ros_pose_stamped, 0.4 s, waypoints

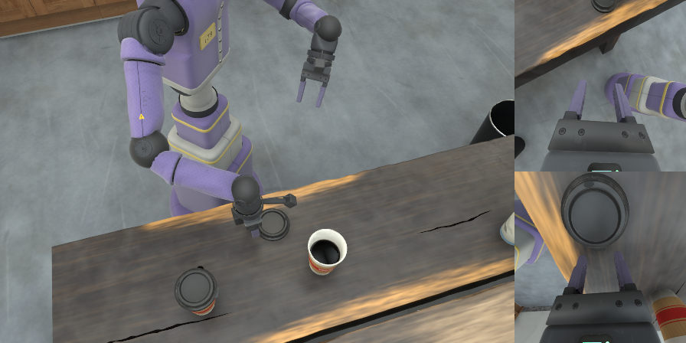R 365 -293 815, 6 5 -100, 71 -71 0, 41. L 350 33 946, 11 -63 -77, -99 -17 1, 40. Camera 590 -650 1746, -27 45 -85, 87 49 -1
right_pose: {position: {x: 0.3646, y: -0.2928, z: 0.8152}, orientation: {x: -0.923, y: -0.383, z: -0.035, w: 0.013}}
right_gripper: {position: 0.0407}
left_pose: {position: {x: 0.3495, y: 0.0331, z: 0.9461}, orientation: {x: 0.720, y: -0.604, z: 0.260, w: 0.223}}
left_gripper: {position: 0.0400}

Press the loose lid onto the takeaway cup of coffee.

right_pose: {position: {x: 0.3660, y: -0.2921, z: 0.8156}, orientation: {x: -0.908, y: -0.376, z: -0.173, w: 0.072}}
left_pose: {position: {x: 0.3496, y: 0.0331, z: 0.9461}, orientation: {x: 0.720, y: -0.604, z: 0.260, w: 0.222}}
